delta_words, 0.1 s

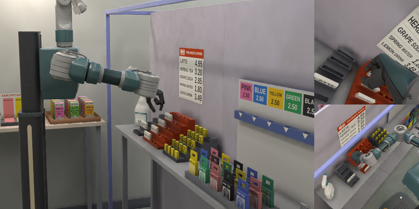R 1 377 2225, 18 98 5, 93 -18 31, 9, tips 15 30 124, 16 64 125, 6 43 74, -9 39 65, -22 39 58. Base. Camera 519, 0 16 99, 100 0 0

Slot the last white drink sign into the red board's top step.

R left 37 down 23 away 38 tipaway 1 ccw 1 tipright 1 open 1t500500500i500500500m500500500r500500500l500500501 B500500500
